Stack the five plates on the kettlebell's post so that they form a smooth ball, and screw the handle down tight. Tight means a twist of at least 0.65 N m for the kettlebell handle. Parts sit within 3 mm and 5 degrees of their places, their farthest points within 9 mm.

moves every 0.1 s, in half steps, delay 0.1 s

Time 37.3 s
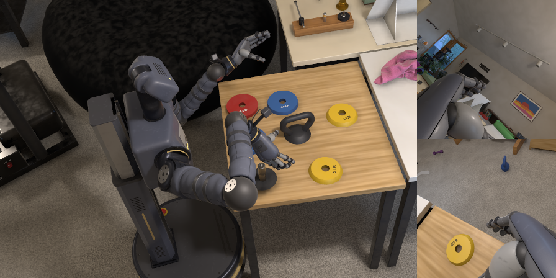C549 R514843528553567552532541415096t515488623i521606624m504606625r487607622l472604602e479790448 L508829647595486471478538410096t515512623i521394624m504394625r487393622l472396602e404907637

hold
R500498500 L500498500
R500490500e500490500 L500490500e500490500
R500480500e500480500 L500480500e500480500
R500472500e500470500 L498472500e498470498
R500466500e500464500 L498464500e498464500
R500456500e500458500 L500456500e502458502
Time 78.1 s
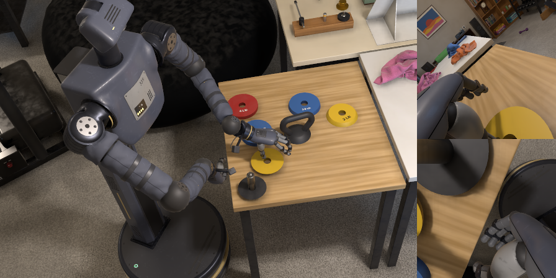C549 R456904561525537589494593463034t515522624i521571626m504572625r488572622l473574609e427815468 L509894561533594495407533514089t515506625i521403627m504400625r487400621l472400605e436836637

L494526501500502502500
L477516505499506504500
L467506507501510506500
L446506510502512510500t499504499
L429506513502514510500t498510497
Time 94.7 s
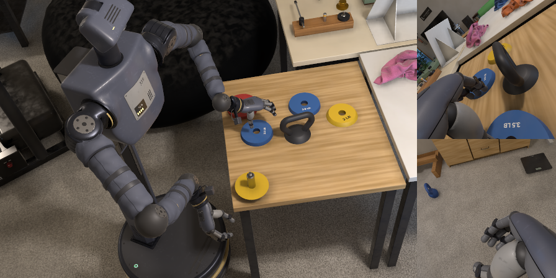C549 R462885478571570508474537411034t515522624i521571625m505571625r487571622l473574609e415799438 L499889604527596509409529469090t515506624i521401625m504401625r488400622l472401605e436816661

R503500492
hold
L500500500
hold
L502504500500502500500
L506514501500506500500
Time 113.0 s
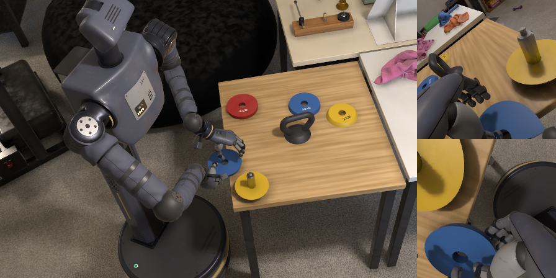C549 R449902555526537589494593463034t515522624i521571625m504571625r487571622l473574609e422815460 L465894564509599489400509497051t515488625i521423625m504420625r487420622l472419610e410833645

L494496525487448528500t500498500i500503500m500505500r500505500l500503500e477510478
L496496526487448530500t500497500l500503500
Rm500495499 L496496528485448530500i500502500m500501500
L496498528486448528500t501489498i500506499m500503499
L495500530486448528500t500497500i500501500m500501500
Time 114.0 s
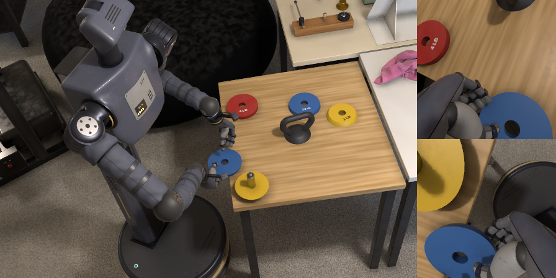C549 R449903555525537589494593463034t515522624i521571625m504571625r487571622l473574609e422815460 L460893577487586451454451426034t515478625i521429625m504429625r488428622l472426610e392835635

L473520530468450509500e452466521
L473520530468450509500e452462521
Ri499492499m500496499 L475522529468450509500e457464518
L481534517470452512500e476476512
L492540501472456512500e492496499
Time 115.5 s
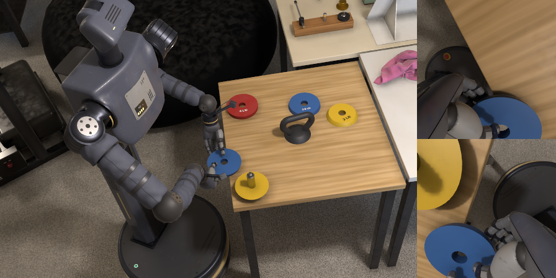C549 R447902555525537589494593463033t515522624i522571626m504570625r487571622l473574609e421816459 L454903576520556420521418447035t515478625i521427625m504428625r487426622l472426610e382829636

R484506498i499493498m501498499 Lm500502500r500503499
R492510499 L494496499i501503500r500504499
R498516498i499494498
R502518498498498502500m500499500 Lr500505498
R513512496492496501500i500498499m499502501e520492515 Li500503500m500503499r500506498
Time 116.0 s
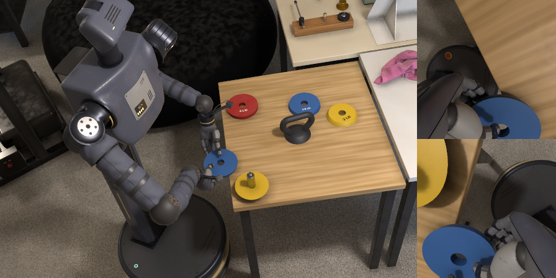C549 R444904555526537589494593463030t515522624i521567624m505568624r487571622l473574609e419818459 L451903576520556420521418447036t515478625i521427626m504427626r487425622l472426610e379828636

R529502494486492500500i500504501m499503501e539474524 Li500503500r500508498
R548498493476486498500i500506502e565452540 Li499503500m499504499
R558494493470484497500i500506501 Lm499504499r501509498
R545486495478488499500i500503501 Li499502499r501510498
R523478497488494500500 L500496500500500498500m500504498r501511497
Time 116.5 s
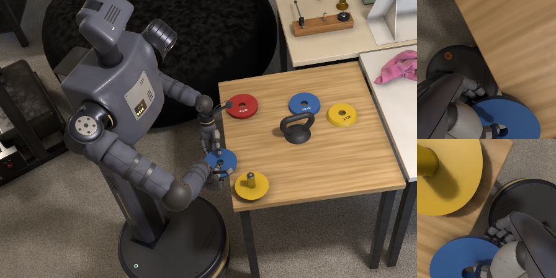C549 R453906553518551584499586449033t515522624i521570625m504571625r487571622l473574609e431809467 L451903576520556420521418447035t515478625i521429626m503428626r487424622l472426610e379828636

R505476497496498499500 L496490499504500488500e490486511
R498474498498500498500 L490482496505498479500m501503499r501511497e481474519
R500470500501500496500 L492474499505500479500e475474514
R500470500i500494499 L494472501505500483500e480476513
R500478500i500492498 L496478501r500504500
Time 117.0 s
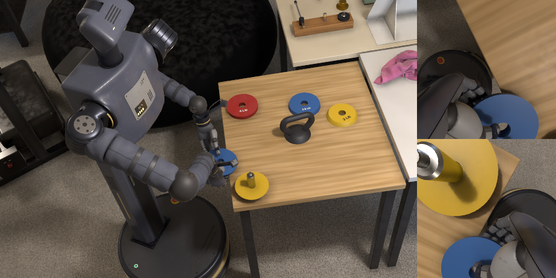C549 R456900553516555582501583444038t515522624i521577626m504573626r487572622l473574609e435803468 L451900576527555421511417445035t515478625i521426626m504430625r488432620l472426610e376824639

Ri500491498m500497499 Lr500502500
R498496500i500490498 L498496502500500500500i501506499r500502500
Ri500490498 Lm500501499r500501500
Ri500489498 Lm500501500r500501500
Li500507499r500500501
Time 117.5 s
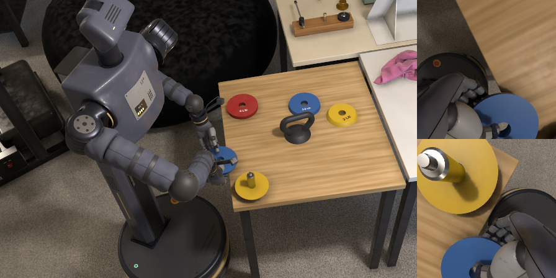C549 R456898553516555582502583444037t515522624i521575625m504572625r487572622l473574609e436802468 L451898576530555422507417445035t515478625i521427626m504430625r488432621l472426610e374822640

Ri500489499m501497500 Lm500501500
Lr500501500
Rr501500499 Li499507499
Ri500491498 Lm500501499r500502499
R498492498m500498499 L500492498r500502499
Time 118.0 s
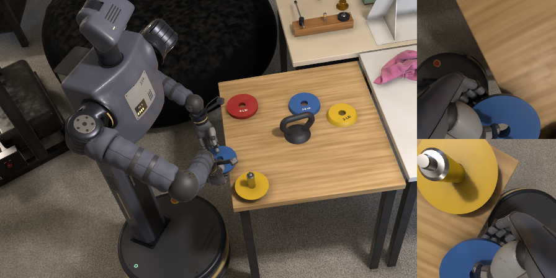C549 R456898553516555582502583444034t515522624i521572626m505571626r487572622l473574609e436802468 L450898576530555422507417445035t515478625i521428626m504429625r487429622l472426610e374822640

R501484494498502500500r500499500 L505484495500502500500i500507499
R506470489498506500500 L512470490500506500500
R509454483500510500500i499492498 L519454485500510500500i500508499r501502499
R514436476500514500500r500498500 L526436478500514500500
R517420468500516500500m499498499 L535420471502516500500r501503498e554522516
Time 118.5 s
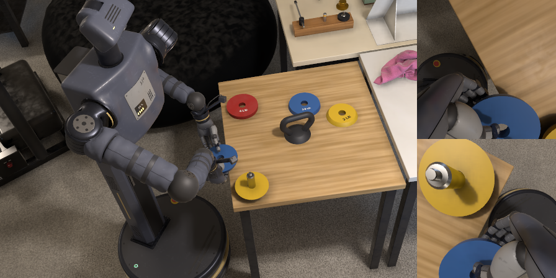C549 R458893551520555581499583444034t515522624i522571625m504571625r488573622l473574609e436798464 L453892574526554420505417445035t515478625i521428626m504428625r487428622l472426610e377823641

R523416459500520500500 L547416461502522500500i500508498m500502500
R530420450500526502500 L556422452500526502500r500503499
R537438443500530502500m500499499e483458451 L568438442498530502500
R540460435498532500500 L575460433500534502500
R541480433498534500500i500494499 L578480429500536500500i499506499
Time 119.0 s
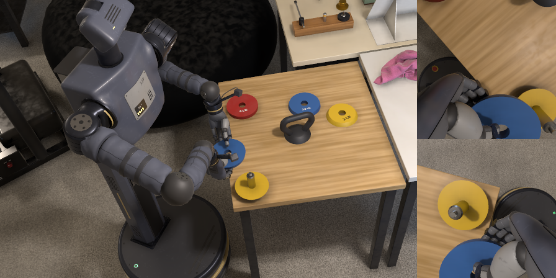C549 R465873539536556575487583445033t515522624i521570625m503571625r488572622l473574609e434785453 L466873562509554417494417445034t515478625i521430625m504429625r488428621l472426610e399834641

R542492436500534500500r499498499 L578492429500534500500
R537500445500530502500m501499500 L568498438500530500500
R531502454500524502500 L557500448500524500500i500506499r500503500
R521500467500518500500i499494499r500498500 L540500464500516500500
R511500479498512500500 L524498477500510500500
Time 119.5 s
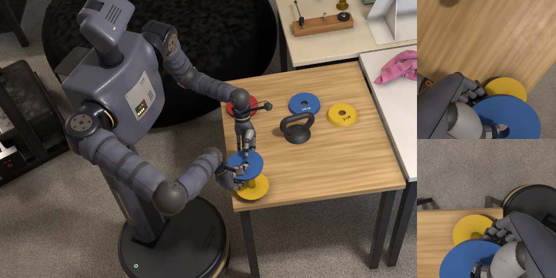C549 R477872522555556562471582451034t515522624i521571625m504571625r487572621l473574609e430783446 L484872545484555418479417449034t515478625i521429625m504429625r488428621l472426610e430842628

R503498492 L510496489500506500500
R500496498500502500500r501497499
R498494500
Ri500494498m499499500
hold
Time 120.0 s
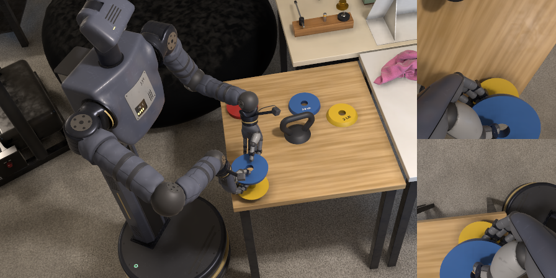C549 R479872519558556559468582453034t515522624i520571626m504572625r487572621l473574609e429784445 L487872542479554419477416450034t515478625i521429625m504429625r488428622l472426610e435842624

hold
R498500500i501494499m500498500 L500500500m501500500
R498508500500500502500i501493499 L500508500502500502500
R496516499501500504500 L498516500
R496522499 L498522500e502498502
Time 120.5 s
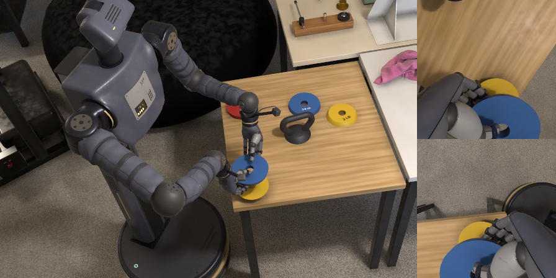C549 R479874519558557559468582453034t515522624i521572625m504571626r488572621l473574609e429784445 L487874542479554419478416450034t515478625i521429625m505429625r488428622l472426610e435842624

R496522499r500497500 L498522502
R498520500 L498520502m499501499
R498522500 L498522502
R496528499m501499499 L498526502r500502499
R496536499i499494499 L498534502
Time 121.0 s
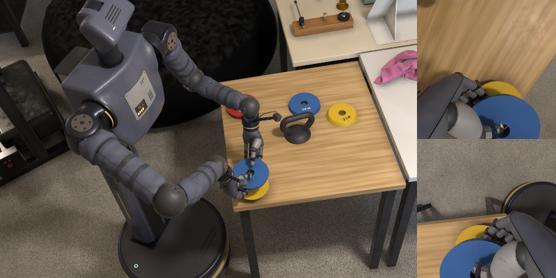C549 R479880519557557559467582453034t515522624i522571625m504571626r488571622l473574609e429788447 L487880541479554419478416450034t515478625i521429625m504429625r488429621l472426610e434842624

R498538500m500500499 L498540502r500501500
R496534499r500498499 L498536502
R496524499 L498524502m500500501
R496512497m500499500r501498499 L499510504
R495504495 L500502510
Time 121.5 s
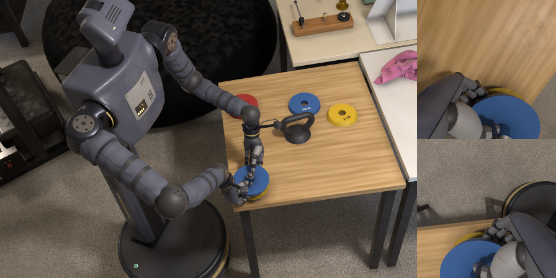C549 R479890519557557559467582453035t515522624i521572625m504572625r487572622l473574609e428795450 L487890541478554419478416450035t515478625i521428625m504428625r487428622l472426610e432843623

R493500493 L502500514
R492500489 L503500517i500506498r500501499
R490502486 L502500514m500500499
R490502488 L502502512
R491504491r500498499 L502504512
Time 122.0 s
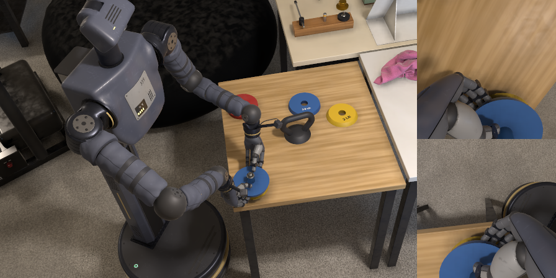C549 R479892518557557559467582453034t515522624i521571625m504571625r488572622l473574609e428796449 L488892544479554419478416450035t515478625i521428625m504429626r487428621l472426610e432842624

R491506491 L502504512
R491508491i500498500r499499500 L502506514i500507499r500499501
R493506493i500502501r499501501 L500506512
R490502484i500505501 L501504518
R488496476 L504496527i500499501
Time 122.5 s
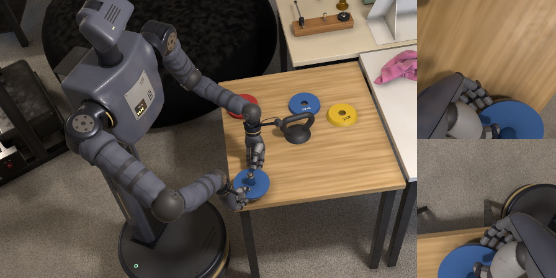C549 R477894515557557559467582453032t515522624i521566625m504571625r487571621l473574609e426796448 L489893547479554419478416450032t515478625i521434624m504428625r487428622l472426610e431842626

R489494478i500503500 L505494523i500495501
Ri500502500 Li500495501
Li500496500
Li500498500
hold
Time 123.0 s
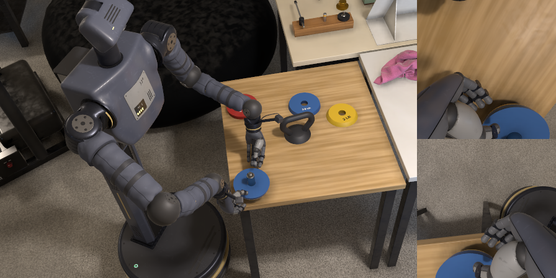C549 R475893511557557559467582453034t515522624i521571625m504571625r487571622l473574609e424795445 L490893551479554419478416450034t515478625i521430625m504429625r487428622l472426610e431841629

R498492498 L500492502t500508499i500491500m500491500r500491500l500491500
R495480495 L501480506t500517499i500483500m500483500r500483500l500483499
R492462499502496498500 L500468526507502497500t500524500i500476500m500478501r500480501l500478496
R488442510504488499500 L498460552515502494500t500521500m500480500r500481499l500483495
R483434532509480497500e499460482 L496466580526506488500i500488500r500487499
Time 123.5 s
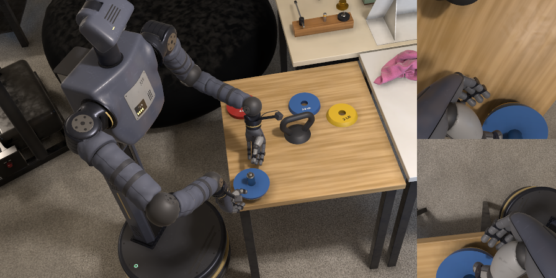C549 R474889511557556560468582453034t515522624i521571625m504571625r487571622l473574609e423792442 L490889553479556420477418448064t515493624i521413625m504413625r487413622l472410609e431840631

R477436555513474496500 L494480604537508483500
R472456575513472496500 L490490616544510480500e496454576
R470480590513472496500 L490494618544510480500e492448576
R468506600511476496500 L490496616544510480500e487446569
R466524600509482497500 L490496616544510478500e484444564
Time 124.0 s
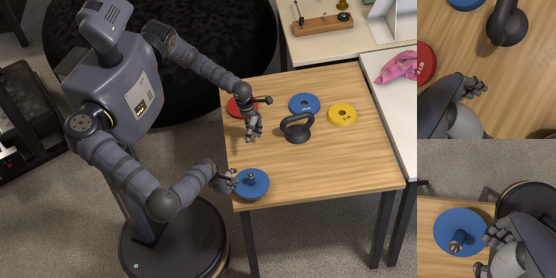C549 R467876527543548576481588456034t515522624i521571625m504571625r487571622l473574609e426786443 L488885582485582445462443427090t515506624i521401625m504401625r487400621l472401605e430829649

R464538600509486497500 L488496616544512478500
R465546598507488497500 L486496615544512480500
R465550596504488499500 L486496615545510481500
R467552596504488499500 L488498616546508479500e485444542
R469554594506490499500 L488500618544510478500e488442539
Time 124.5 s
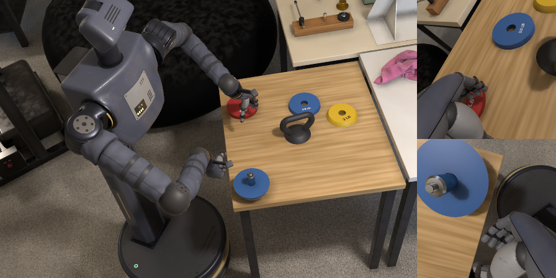C549 R457885555533542585489591459034t515522624i521571625m504571625r487571622l473574609e430803459 L485884615499599483447485417090t515506624i521401625m504401625r487400621l472401605e425814665

R472554589504490499500e487568573 L488500618544510480500e487446532
R482554576504492499500e474568565 L488508603539508482500e489464521
R496552562502494498500e467562558 L491520586533508483500
R508544540502496498500e471546544 L495528558524506490500
R516532517e484524528 L499530530
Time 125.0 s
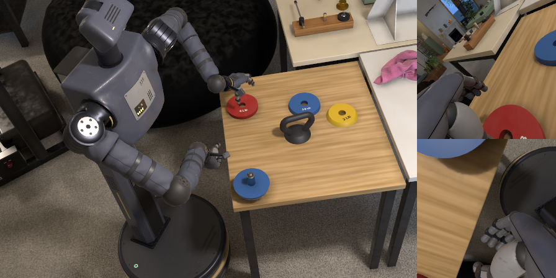C549 R452900577526538589494592463034t515522624i521571625m504571625r487571622l473574609e426821477 L483886645517597519440525424090t515506624i521401625m504401625r487400621l472401605e422802672

R514518502e494510513 L501522508504500499500
R506506499e499504504
Re500502500
hold
L500500500
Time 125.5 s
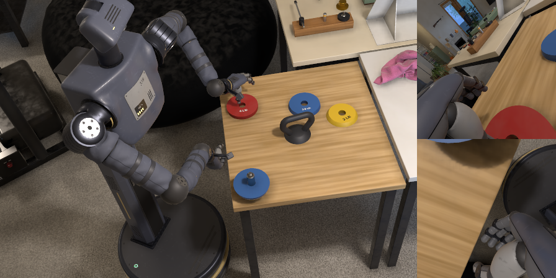C549 R454905579525537589494593463034t515522624i521571625m504571625r487571622l473574609e424824481 L483891649519595524440531426090t515506624i521401625m504401625r487400621l472401605e421805671

L502506502
R500500500 L505516505
L509528509
L510536512
L507536505498502500500
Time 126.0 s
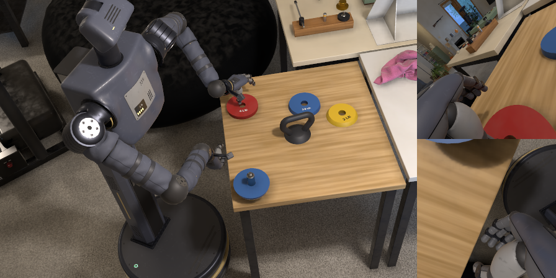C549 R454905579525537589494593463034t515522624i521571625m504571625r487571622l473574609e424824481 L484894650519595524440531426090t515506624i521401625m504401625r487400621l472401605e421807670

L504528490498504500500
L499516478498508502500
L499506465498512502500
L499504453497522504500t502503500
L499504439495530503500t505508499e512496502
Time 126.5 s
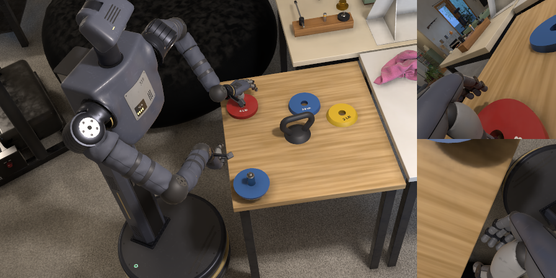C549 R454904580525537589494593463034t515522624i521571625m504571625r487571622l473574609e424824481 L486900647520596522436530429083t511499625i521401625m504401625r487400621l472401605e420811667

L499502429495538505500t509515498
L500502423493542505500t512520497
L499502425495544503500t514521497
L499502429496544501500t516521496
L497502429496544501500t517519496
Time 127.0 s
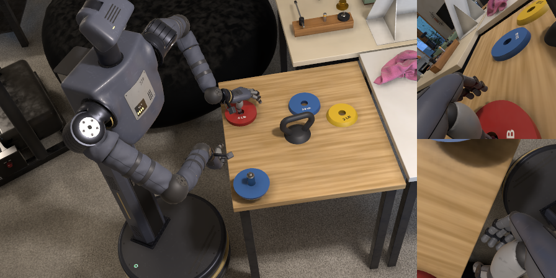C549 R454905580525537589494593463034t515522624i521571625m504571625r487571622l473574609e424824481 L486901632522597513414525455082t507498625i521401625m504401625r487400621l472401605e424808668

L493502426498544502500t518517496
L490500424498544500500t517514496e516500499
L490500422496544499500t517511497
L487500415496544499500
L486498409498544500500t515504499
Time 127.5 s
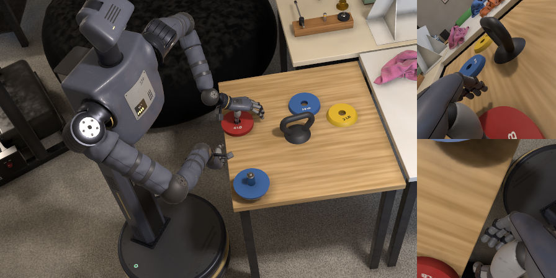C549 R454905580525537589494593463034t515522624i521571625m504571625r487571622l473574609e424824481 L486901614524597502403524495096t514513622i521401625m504401625r487400621l472401605e429807669

L481498402498538502500t515501500
L480498396496530501500t516498500
L476498405496518501500t517495501e496542471
L473498427496506499500t517493502e492538474
L467498454t514493502
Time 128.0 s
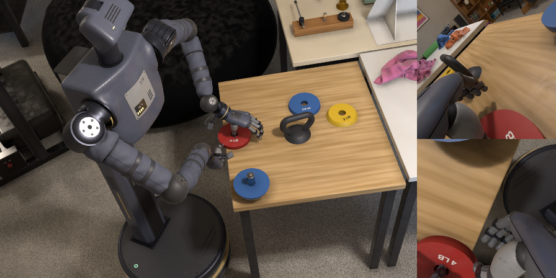C549 R454905580525537589494593463034t515522624i521571625m504571625r487571622l473574609e424824481 L482901592523597494407524527096t516515622i521401625m504401625r487400621l472401605e431813664

L459498477t513493501
L458498494498498502500t511495501
L462498496t510499500
L472498496t509504499
Lt507508498
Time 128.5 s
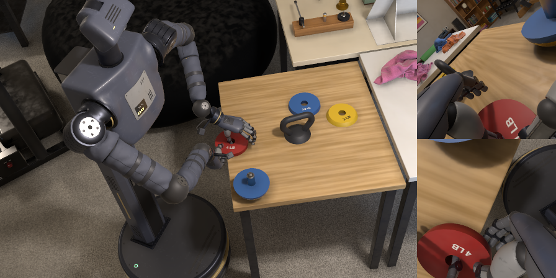C549 R454905580525537589494593463034t515522624i521571625m504571625r487571622l473574609e424824481 L474901587524597494407525528082t520498626i521401625m504401625r487400621l472401605e427815663

L486500496t506511498
Lt504513497
Lt503514497
L492500499t502514497
Lt501513497
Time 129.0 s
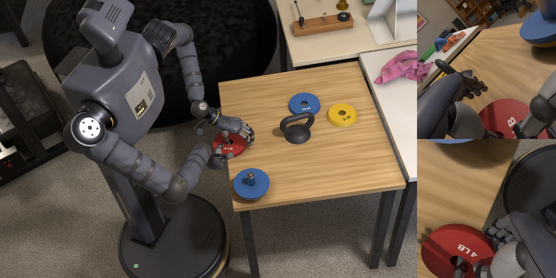C549 R454905579525537589494593463034t515522624i521571625m504571625r487571622l473574609e424824481 L473901587524597493407525528085t521501625i521401625m504401625r487400621l472401605e426815663

Lt500512497
Lt500509497
Lt499508498
Lt499508498
Lt498507498
Lt498506498
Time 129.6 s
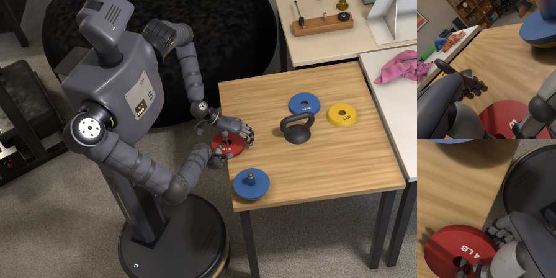C549 R454905579525537589494593463034t515522624i521571625m504571625r487571622l473574609e424824481 L473901586523597493407524527092t518508624i521401625m504401625r487400621l472401605e426816663

Lt498505498
Lt498504498
Lt499503499
R500496502 L492500501
R498492502e496502497 L488500500t500502500
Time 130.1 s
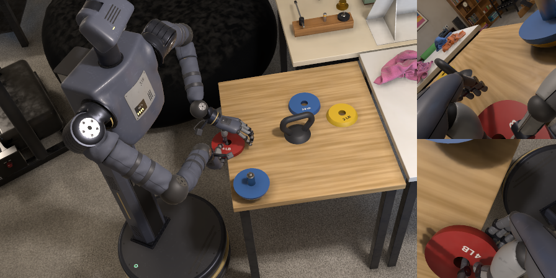C549 R454904579525537589494593463034t515522624i521571625m504571625r487571622l473574609e424824481 L472901586523597493407524527093t515509623i521401625m504401625r487400621l472401605e426816663

R492490501e491506493 L482500499
R484488500e488508488 L478500499t500503499
R474490500e486510488 L470500497t501505499
R468494499i500498500m500499500e490504488 L462500498t502507498
R470494497i500496499m500497499r501498499 L464500498
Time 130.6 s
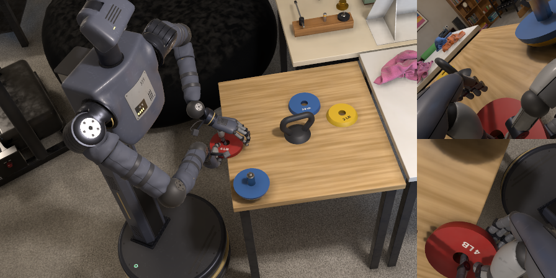C549 R450903580525537589494593463037t515522624i521574626m504574626r487573622l473574609e421826479 L468901586523597493407524527086t512502625i521401625m504401625r487400621l472401605e424816663

R480496497i500495499 L472500498t504511498
R490498498i500494499 L482492497t504513497
Ri500493499m500495498 L490484498t505514497
R500496498 L494472499t505514496
Ri500493499m500494498 L496462499t504514496
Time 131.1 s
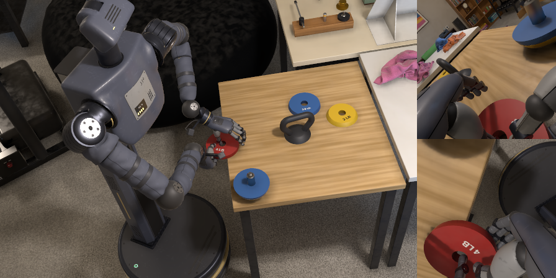C549 R447903579525537589494593463037t515522624i521574626m504574626r488572621l473574609e420827478 L464899586524597493407525527087t515503625i521401625m504401625r487400621l472401605e422815664

Ri500492499 L498472500t503512497
Rr500499500 Lt499498501
Ri500491498m501493498 Lt497492502
L500500500t497491502
Ri500490498 Lt499492501i500503500m500504500r500504500
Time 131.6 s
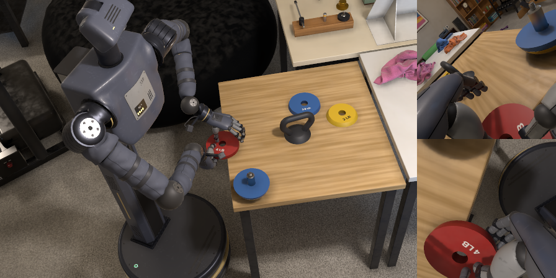C549 R447903579525537589494593463036t515522624i521574626m504573625r488572621l473574609e420826477 L464894586523597493407524527093t516509623i521401625m504401625r487400621l472401605e423812666

Rm500493498 L497500504498494502500t500487501i500512500m500512500r500512500l501506503
L497498506497486508500t500486500m500512500r500513500
Ri500490498m500493498 L495496509494474515500t500487500i500511500m500512500r500512500l501507503
Rm500492498 L494496513489462521500t500488500i500511500m500512500r500512500l500510502e494504499
Ri500489498r500499501 L493496519486454524500t500488500i500512500m500512500r500512500l500511502e494502499
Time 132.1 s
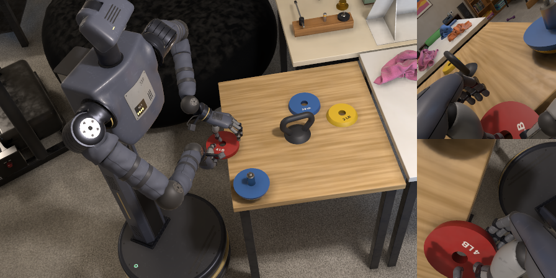C549 R447903579525537589494593463036t515522624i521573625m504572625r488572621l473574609e420826477 L463894588516598492402517512062t515492624i521414626m504415625r487415621l473407608e422812666

L493496521486450528500t500489500i500511500m500512500r500512500l500512501
Rm501493498 L494496523485448530500t500491500i500505500m500505500r500505500l500512500
Rr500500499 L496496524486448528500t500498500i500505500m500504500r500504500
Rr500501499 L496496524487448528500t500498500l500503500
L496496526487448528500l500501500e499496504
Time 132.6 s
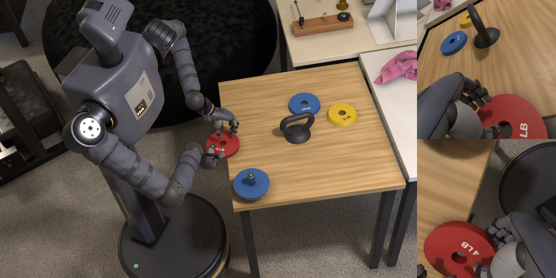C549 R447903579525537589494593463034t515522624i522571625m505571625r488571622l473574609e420827477 L461893593497598481407490465037t515480624i521427626m504427625r487427621l473426609e419812666

Ri499491499 L500496526486448528500t500490498i500506499m500503499e505490507
L500498528486450528500t500499500i500501500m500501500
L495504530482450526500i500499500m500499500
Rm499494498 L489508531478448523500m500499501
L483510530475448520500
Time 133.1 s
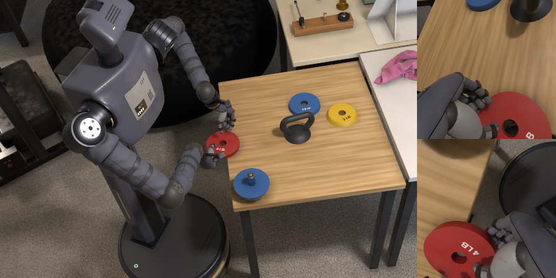C549 R447903579525537589494593463034t515522624i521571626m505571625r488572621l473574609e420827478 L460893600486591462439461431032t515477624i521430625m504429625r487428621l473426609e418810668

Rm499495499 L479512529471450516500
Ri499491498 L477516529470450512500e453466515
L475520529468450509500e448470510
Rm501495498 L473520530468450509500e444474506
Ri500490497 L471522530468450509500e447476502
